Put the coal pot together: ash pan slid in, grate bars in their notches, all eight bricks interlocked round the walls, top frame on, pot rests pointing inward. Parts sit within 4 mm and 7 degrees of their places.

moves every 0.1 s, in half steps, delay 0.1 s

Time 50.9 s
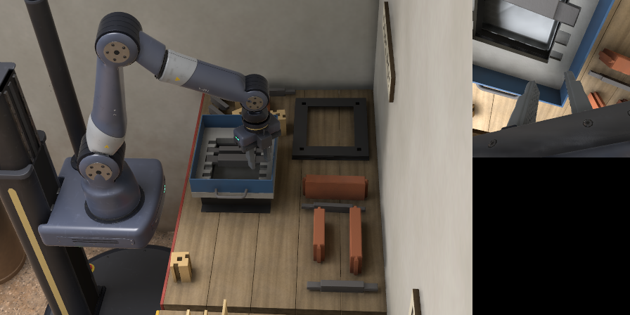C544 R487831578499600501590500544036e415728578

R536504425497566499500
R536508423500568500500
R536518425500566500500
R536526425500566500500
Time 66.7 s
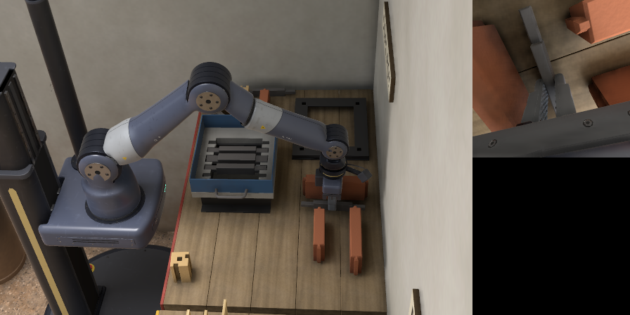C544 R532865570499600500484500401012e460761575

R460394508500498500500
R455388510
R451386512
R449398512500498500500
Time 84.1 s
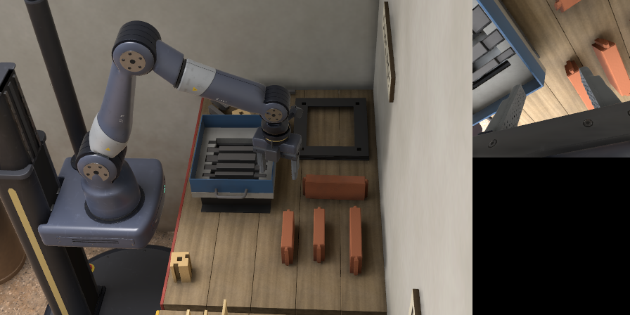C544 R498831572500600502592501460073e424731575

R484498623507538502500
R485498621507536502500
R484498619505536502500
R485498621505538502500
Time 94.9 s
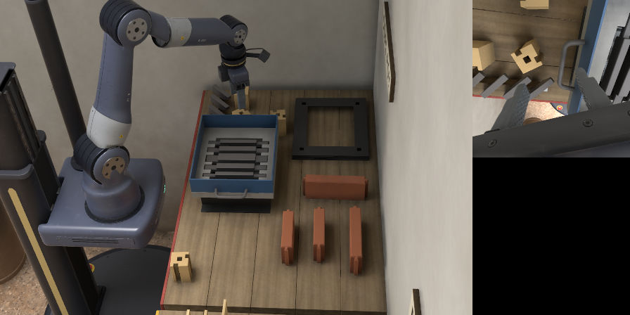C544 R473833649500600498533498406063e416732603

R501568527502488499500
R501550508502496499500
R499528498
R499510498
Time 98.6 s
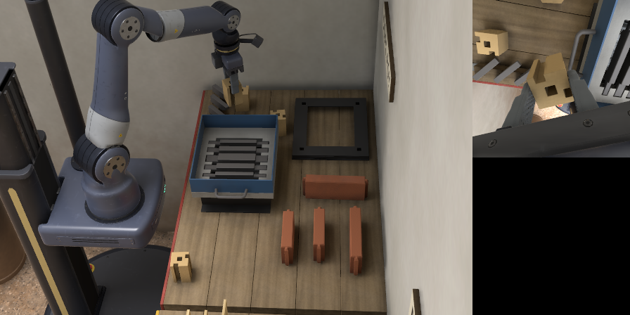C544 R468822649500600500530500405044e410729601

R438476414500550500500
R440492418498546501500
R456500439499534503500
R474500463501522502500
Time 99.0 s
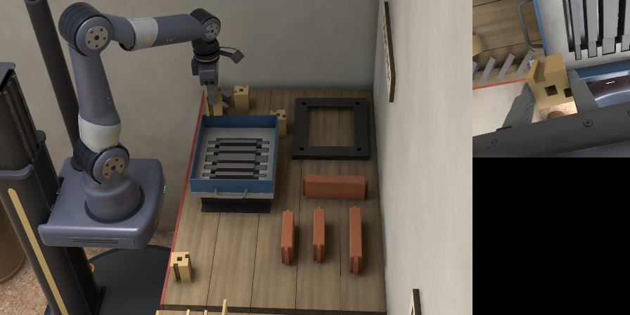C544 R455818632500600500496500400044e395724586

R487498481500510500500
hold
hold
hold
hold
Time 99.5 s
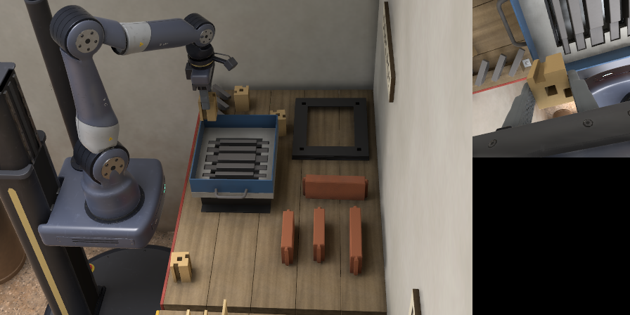C544 R452818629499600500490500401044e391723583

R502512499
R502526499
R499538498
R497542499
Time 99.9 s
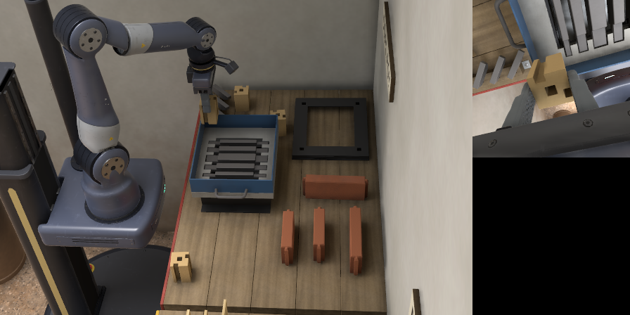C544 R453822629499600500490500401044e393723584

R495540504
R494536507
R495530504
R498526501
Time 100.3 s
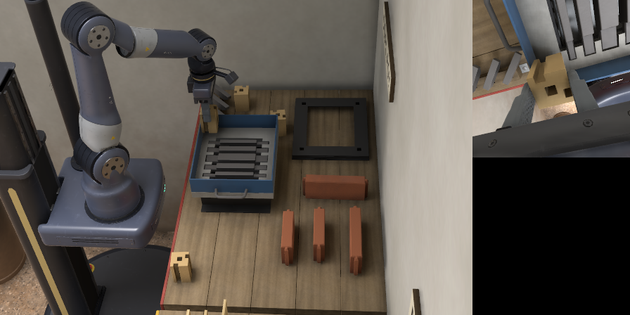C544 R452831630499600499490499401044e396724587

R498518501501500502500
R498512501
R498506501
hold
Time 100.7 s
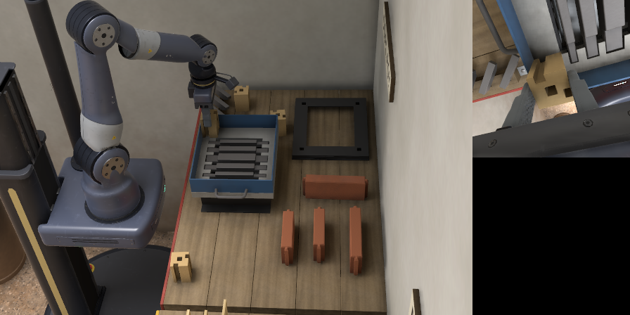C544 R452834630499600499489499401044e399724589

hold
R500498500500500500500
hold
hold
hold
R499498498
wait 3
R499500498500500500510
hold
hold
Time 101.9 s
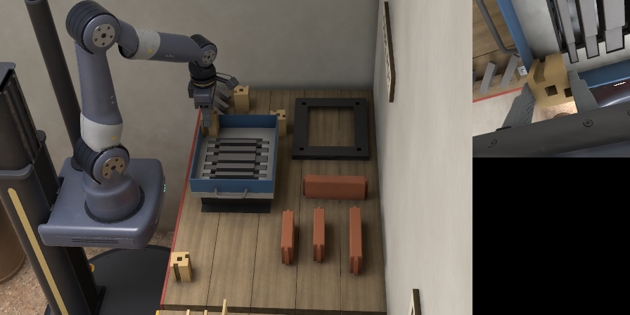C544 R452834630499600499489499401048e399724589

hold
R500496500
R498484501
R499470503
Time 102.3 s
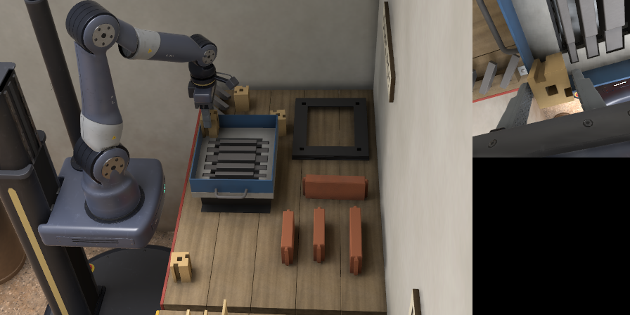C544 R452834630499600499489499401054e399724589

R501452504
R506444515502500499504
R517464545
R529494573500498500507
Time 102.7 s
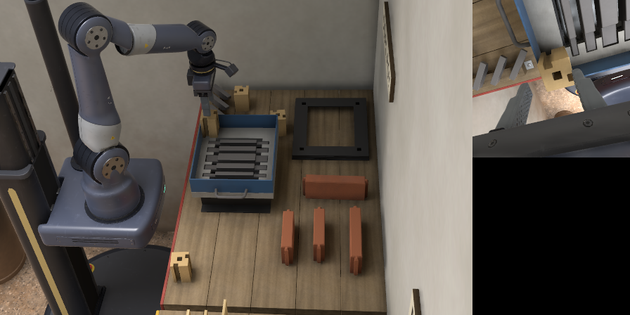C544 R453824633500600500489500401058e395724586

R538518591
R540532598
R540546598502498499500
R539554594
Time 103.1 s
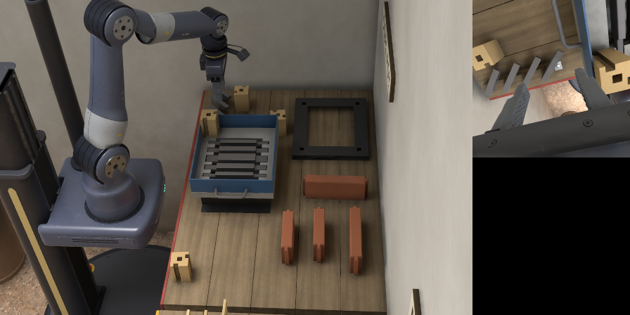C544 R461829653499600499490499400062e407728599

R538556592502498499500
R538554592
R536552587
R532546576502498499500
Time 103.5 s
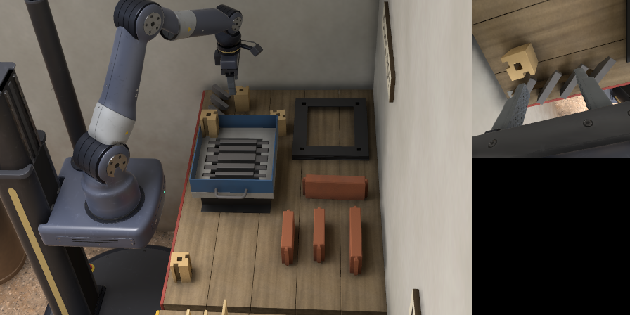C544 R470841674499600499492499400062e419738617

R522532554
R512518532
R506508515
hold
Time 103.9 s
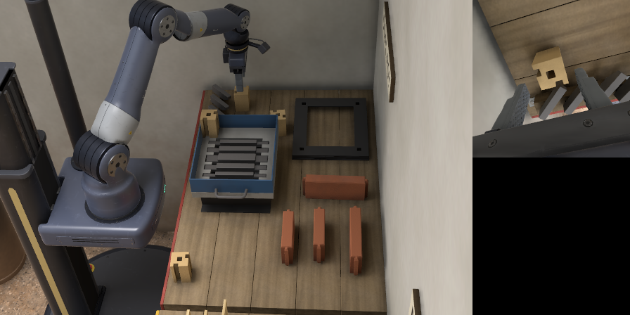C544 R474847684499600500493500400062e426748627

hold
R499500498
R499510496499500498500
R499524496
R499534496
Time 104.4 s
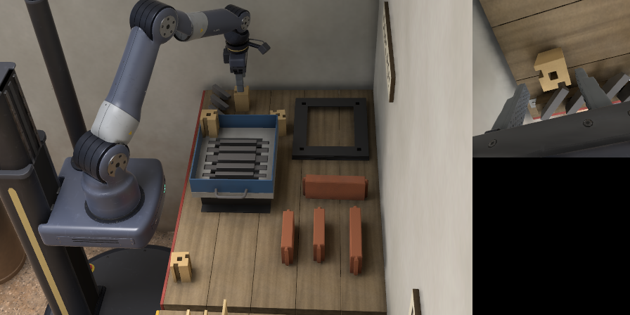C544 R474849684500600500493500400062e426748628

R499540496
R499536496
R499524498
R497512499
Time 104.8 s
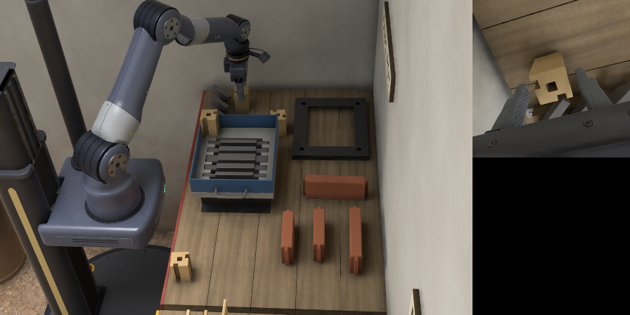C544 R474857684500600499493499400062e428751630

hold
hold
R499498498502500499460
R499498498502500499460
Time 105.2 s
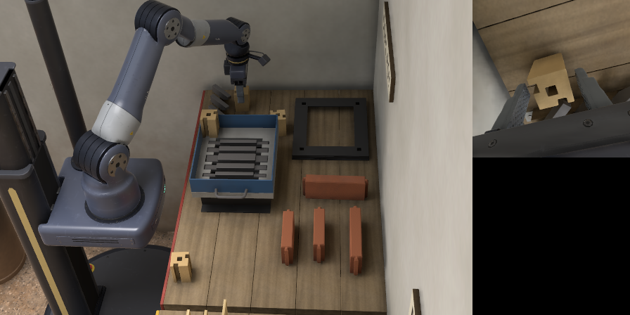C544 R474858684500600500493500400062e428752630

R499498498500500500460
R499498498500500500460
R499498498500500500490
R499498498500500500490
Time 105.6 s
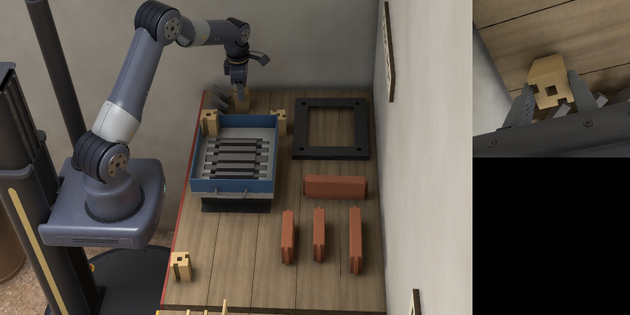C544 R474858684500600500493500400044e428752630

R499498498500500500490
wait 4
R499484498
R499464498
R499436498
R500414494
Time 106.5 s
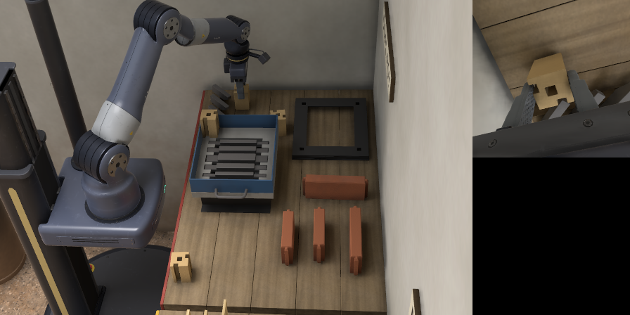C544 R474855684500600500493500400044e427750629

R502412476
R504422454
R508436424
R511442402
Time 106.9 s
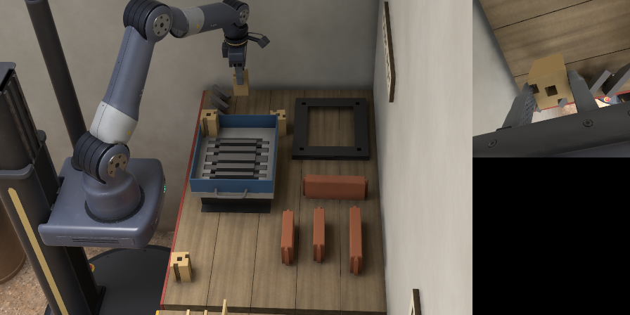C544 R474838679500600500493500400044e423742621

R512446393500502500500
R511446391
R513446391
R514448388
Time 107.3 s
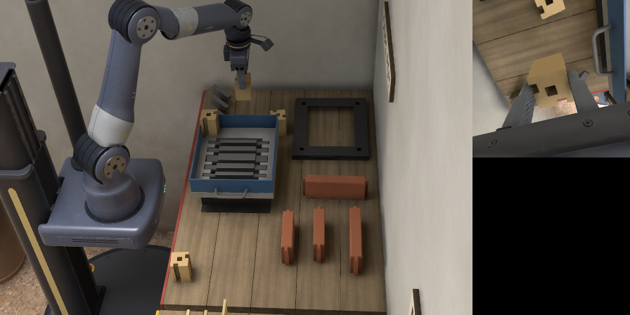C544 R477826657500600501492501400044e417733606

R514464386498502501500
R514480382
R515490379
R515496377
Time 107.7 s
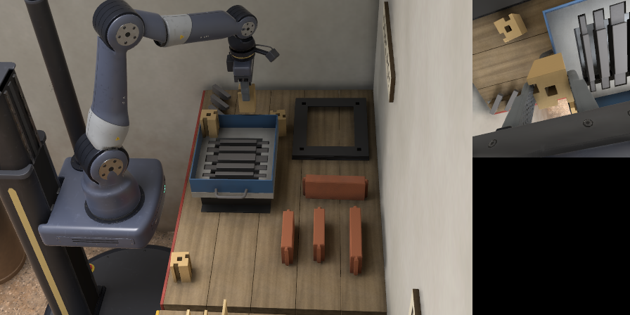C544 R480818632500600501491501400044e411728593

R515498379
R515498379497502499500
R515500379
R515500379
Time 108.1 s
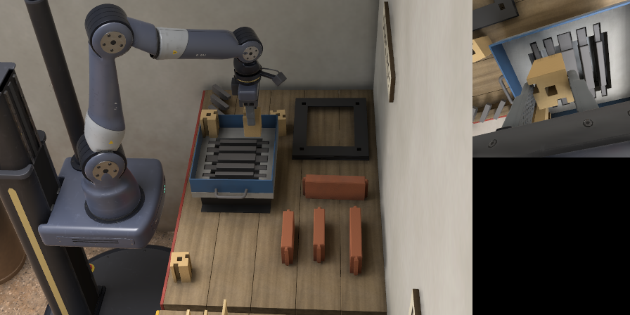C544 R483818606500600500490500400044e408726585

R515498384
R513498395500502500500
R510498424
R508500452
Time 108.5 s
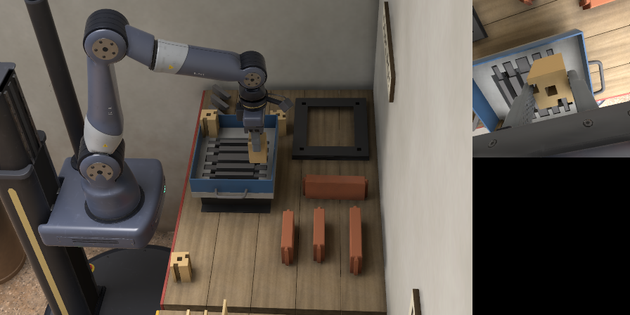C544 R486818582500600501489501401044e408726579

R504500477
hold
hold
hold
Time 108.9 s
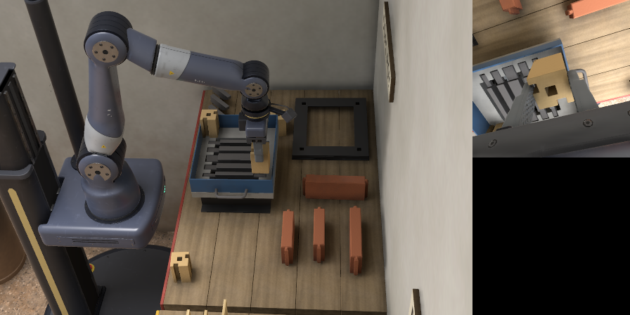C544 R487818575500600500489500401044e409726578

hold
hold
hold
R498498501
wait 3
R500512500
R500526500
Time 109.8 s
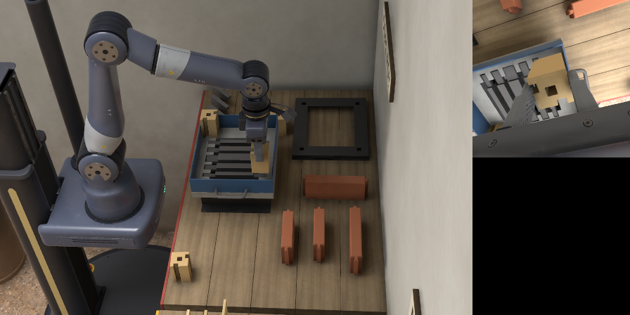C544 R487818576500600500489500401044e409726578

R499538498
R500540496
R502540495
R504534494
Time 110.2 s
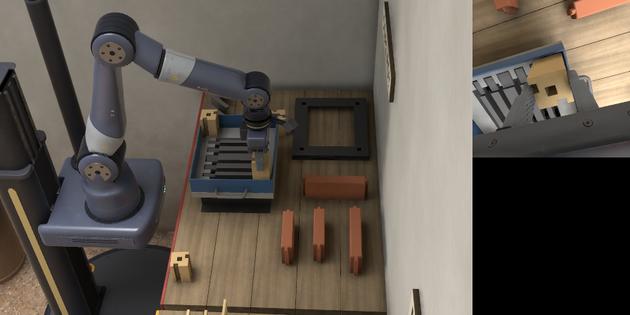C544 R487827575500600500489500401044e412727578

R504530492
R500526496
R499518498
R499512498
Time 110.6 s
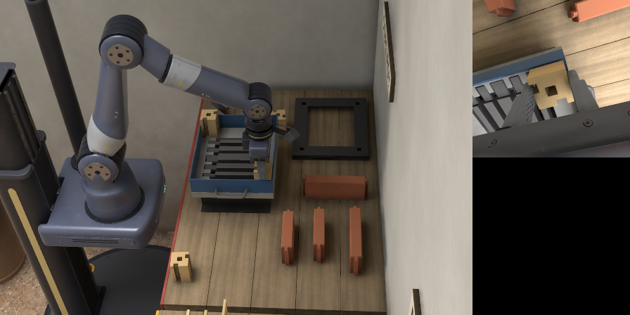C544 R488834574500600500489500401044e417728578

hold
R499502498
hold
hold
R499498498
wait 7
R499500498500500500510
hold
hold
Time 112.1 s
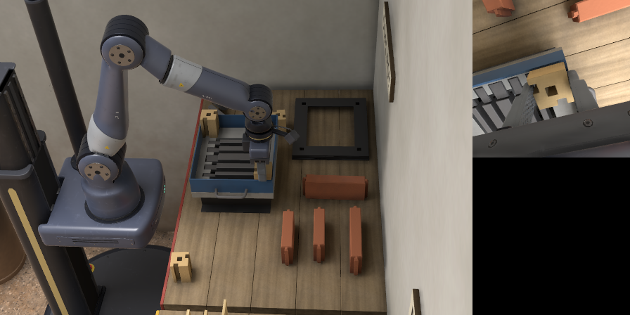C544 R488834574500600500489500401047e417729578

R498498501
R498496501
R499486498
R499470496
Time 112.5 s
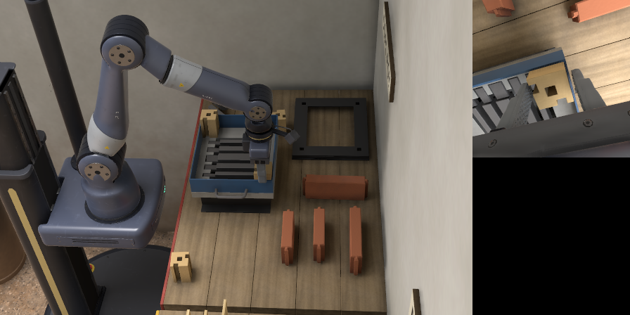C544 R488834574500600500489500401054e417729578

R493450494
R484444487500500500505
R462466465500498500500
R439498444500496500504
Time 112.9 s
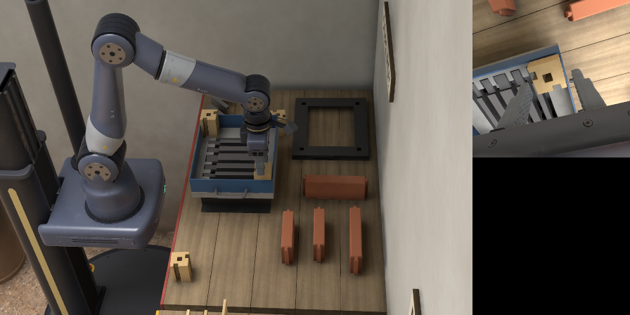C544 R487825573500600500489500401058e411727577

R425520430
R421530425500498500500
R418538422498496501500
R418542422
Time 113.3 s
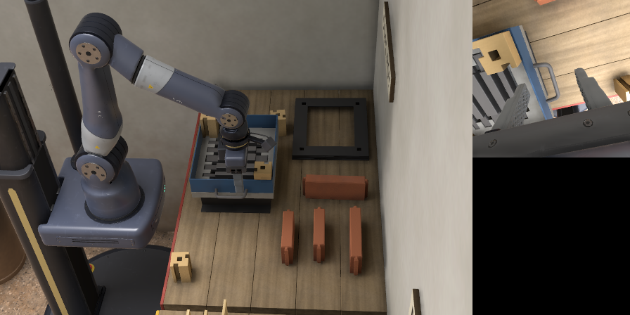C544 R472828559500600501491501400062e401724575

R419542423498498501500
R419542423498496501500
R419542423
R420542423498498501500
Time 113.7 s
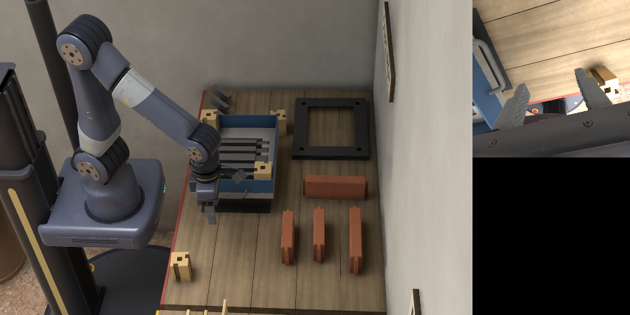C544 R454837542500600500494500400062e396724573

R424540428498498501500
R434534437498496501500
R450526452
R470516471
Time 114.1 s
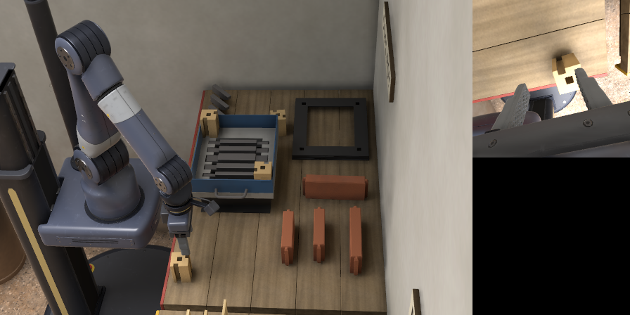C544 R437845527501600500496500400062e397724568

R486506486
hold
R502500499
hold
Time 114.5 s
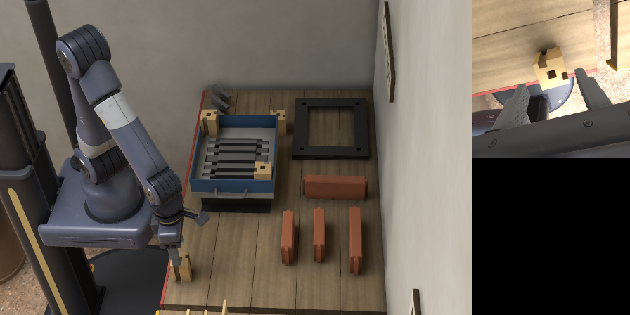C544 R433847524500600500496500400062e397725566

hold
R500502500
R499512498
R499524498
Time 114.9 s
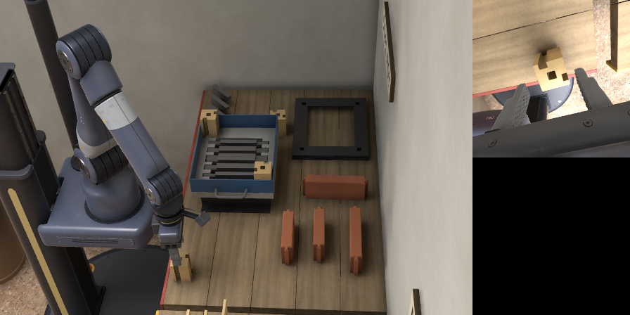C544 R434848523500600499496499400062e397725566

R499534498
R500540500502500499500
R500536500
R500526500
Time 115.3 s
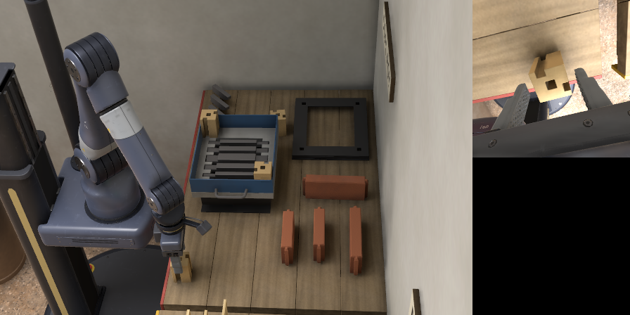C544 R434856523501600500496500400062e402726560

R500512500
hold
R500500500
R500500500500500500460
R500500500500500500460
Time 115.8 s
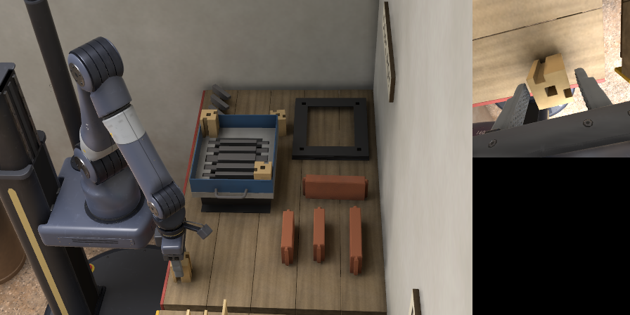C544 R434858523501600500496500400062e404727557

R500500500500500500460
R498500501500498500460
R498500501500500500460
R500498500500500500490
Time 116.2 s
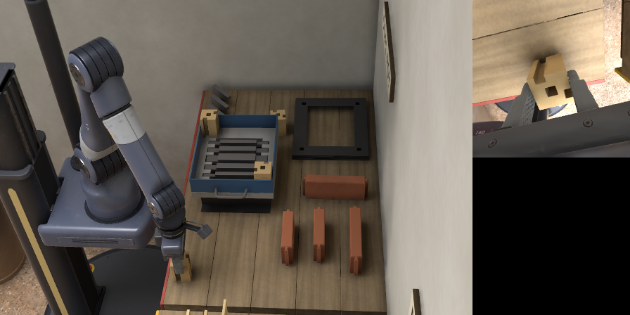C544 R433858523501600500497500400044e404727557

R500498500500500500490
R500500500500500500490
hold
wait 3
R501484502
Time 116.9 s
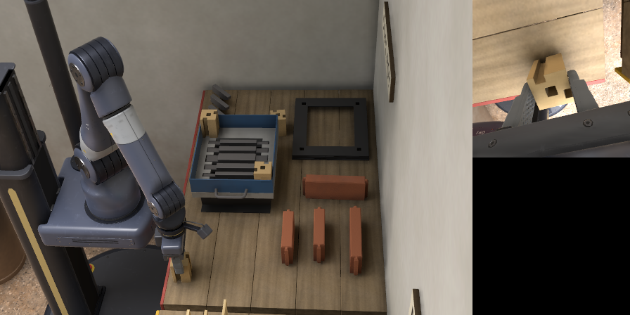C544 R434858523501600500497500400044e404727557

R505468509500504500500
R514450527500514500500
R526436548500522500500
R537426565500530500500
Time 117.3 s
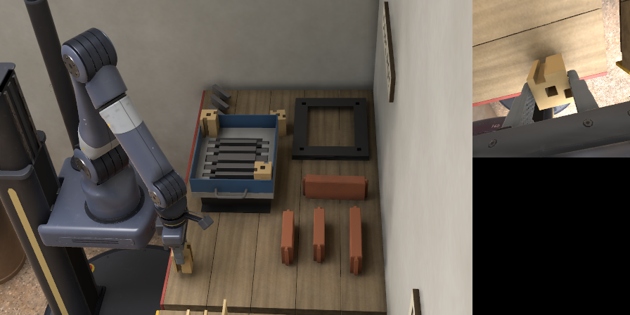C544 R436850527500600500490500401044e400726563

R544424578502536499500
R548424583502538499500
R548424583502538499500
R547424581502538499500
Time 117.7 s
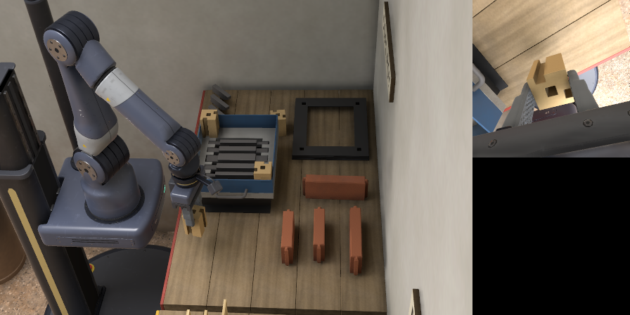C544 R446834544500600499464499407044e389723577

R547428581502538499500
R549438586502540499500
R550454590502542499500
R555474597502544499500
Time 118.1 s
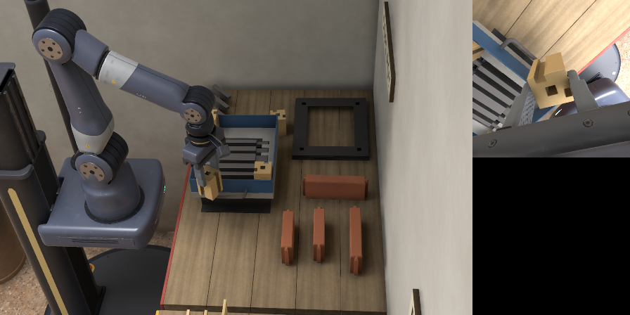C544 R456820562500600499439500421044e382723580

R559490602502548499500
R561498603502548499500
R562500605502548499500
R560500606502550499500
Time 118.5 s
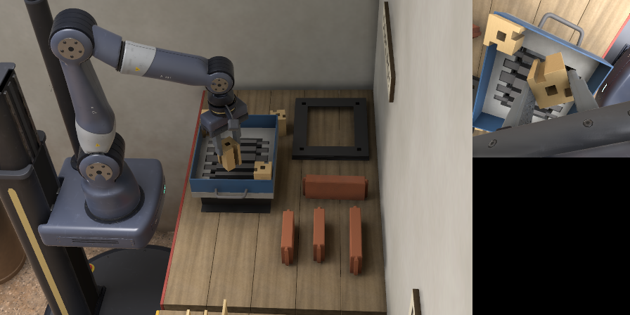C544 R469818584500600499415500447044e390723579

R560500604502550499500
R560500606502550499500
R560500604502548499500
R556500599502546499500
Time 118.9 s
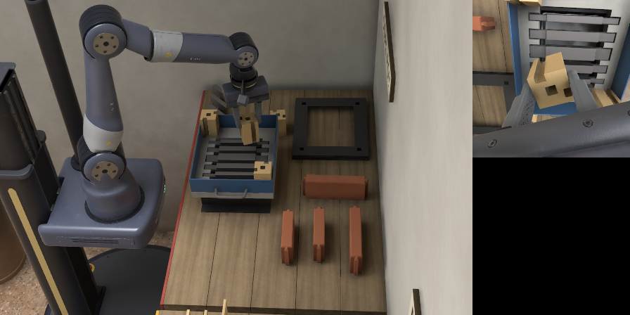C544 R482818607500600499402500481044e405725584

R552500589502542499500
R539500565502530499500
R523498540502520499500
R509498518
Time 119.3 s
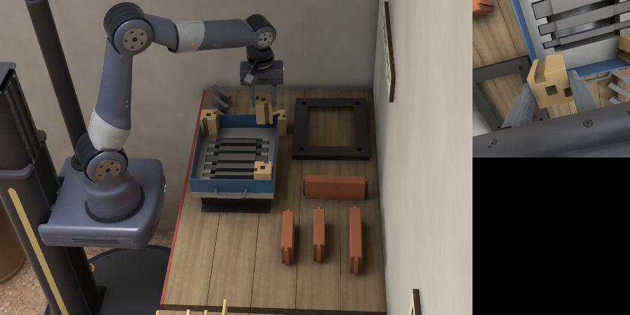C544 R491818623500600499400500508044e417730592

hold
R499498498
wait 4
R499496496
hold
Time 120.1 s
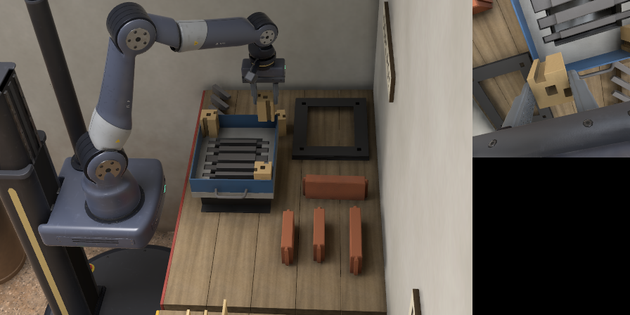C544 R492818625500600500401500510044e419730593

hold
hold
R499512498
R499526496503502501500
R499536498
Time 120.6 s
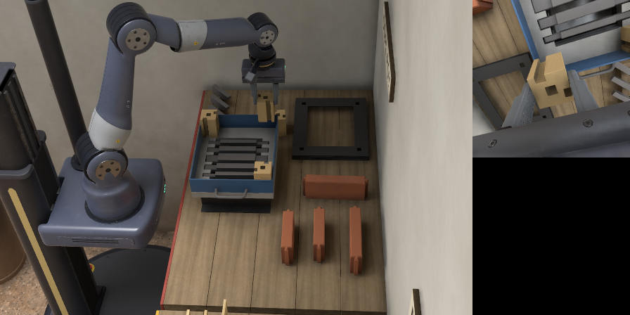C544 R492819625500600500401500510044e419730593

R500540500
R503540503
R505534502
R503528501
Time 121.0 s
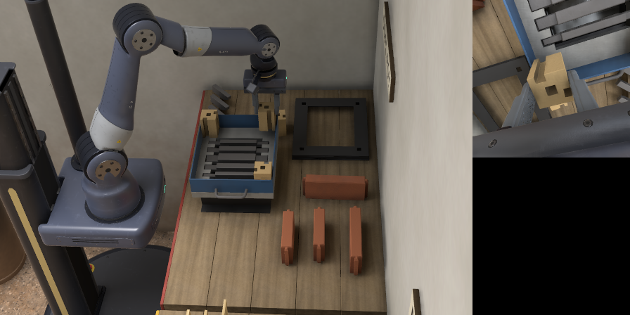C544 R493828625499600501401499511044e423732595

R500524500
R502518499
R502512499
hold
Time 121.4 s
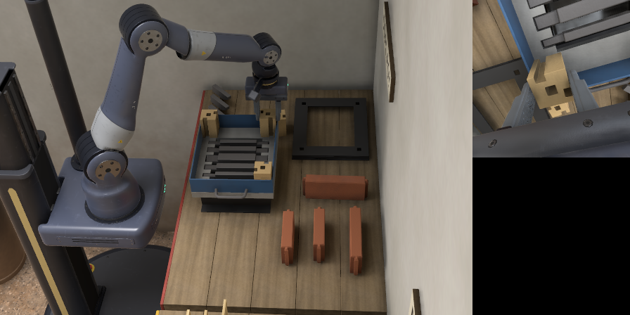C544 R493834625499600501401499511044e425734596

hold
R499498498500500500500
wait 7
R499498498500500500510
hold
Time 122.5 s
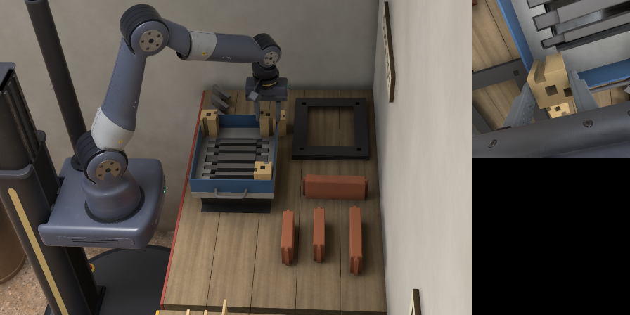C544 R493834625499600501401499511044e425734596

hold
hold
hold
R499492498
R499480498
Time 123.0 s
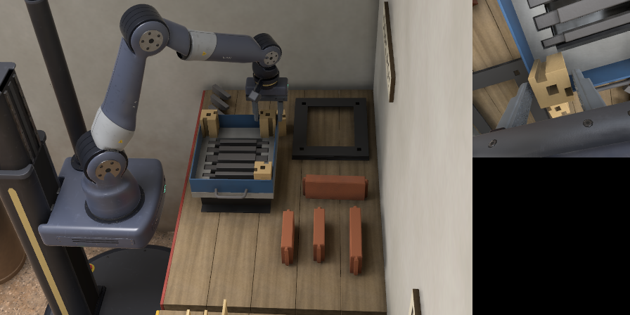C544 R493834625499600501401499511054e426734596

R501462502
R501442508499498498504
R507456530499496498500
R513492559500492500506
